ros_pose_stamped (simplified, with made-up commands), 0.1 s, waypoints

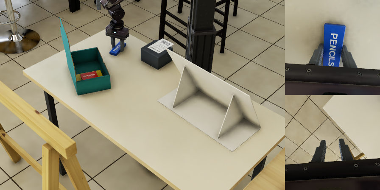R 400 -244 141, 0 0 -100, -1 100 0, 30. L 317 -22 12, 0 1 -100, 84 -54 0, 39. Base. Camera 404 1811 1240, -9 -76 -65, -99 12 0
right_pose: {position: {x: 0.3999, y: -0.2441, z: 0.1410}, orientation: {x: -0.005, y: 1.000, z: 0.002, w: 0.000}}
right_gripper: {position: 0.0296}
left_pose: {position: {x: 0.3167, y: -0.0223, z: 0.0121}, orientation: {x: -0.877, y: -0.481, z: -0.003, w: 0.003}}
left_gripper: {position: 0.0387}
base: {forward: 0.0000, left: 0.0000, turn_left: 0.000}

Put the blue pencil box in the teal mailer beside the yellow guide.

right_pose: {position: {x: 0.3998, y: -0.2445, z: 0.1408}, orientation: {x: -0.005, y: 1.000, z: -0.002, w: 0.001}}
left_pose: {position: {x: 0.3173, y: -0.0225, z: 0.0321}, orientation: {x: -0.874, y: -0.486, z: -0.001, w: 0.002}}
left_gripper: {position: 0.0340}
base: {forward: -0.0006, left: 0.0004, turn_left: 0.000}
